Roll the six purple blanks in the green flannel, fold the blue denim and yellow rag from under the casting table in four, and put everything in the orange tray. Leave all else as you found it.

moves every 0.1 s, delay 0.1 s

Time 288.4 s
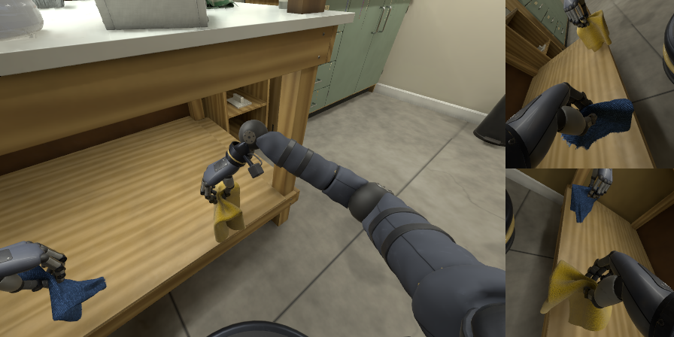C542 R477620347501600500403501476012t512538622i521565625m504566625r487562622l472564609e570592316 L391622290500600499440499420000t517455622i521439625m504442625r488445621l473444610e367562194 E486542

B435503454
Rt505515495l500499500 B439503458
B446502462
B454502469
Ri500490497m500494498 B464501476
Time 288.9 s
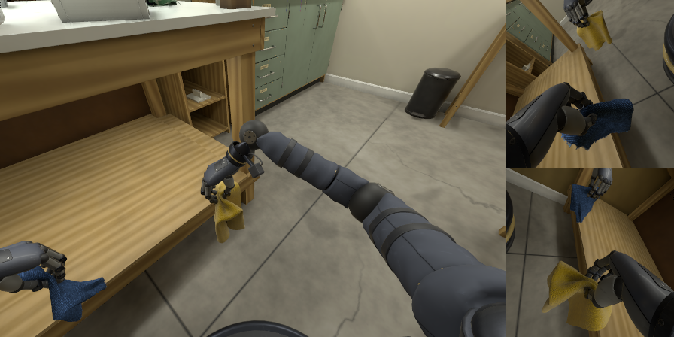C542 R477620348500600500403500476012t511538622i521565625m504566625r487562622l472563609e569592318 L391622290500600499440499420000t517455622i521439625m504442625r488445621l473444610e367562195 E486542

R499500500 B475501483
Rr500498500 L499500500e501503498 B488500492
Le501505498
hold
hold
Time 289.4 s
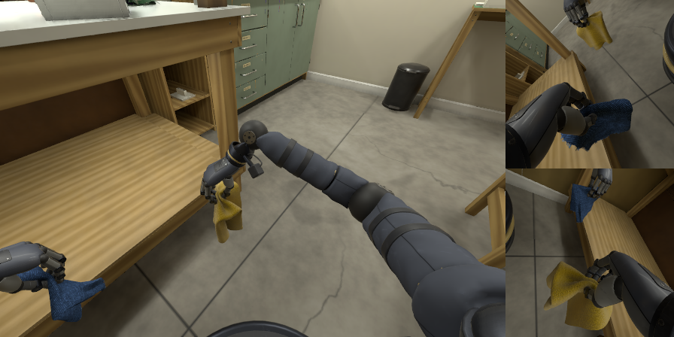C542 R477620348501600500403501476012t511538623i521564625m504566625r487562622l472563609e567592321 L391622290500600499440499420000t517455622i521439625m504442625r488445621l473444610e367563195 E486542

hold
B500500500
Rt506516494
hold
hold
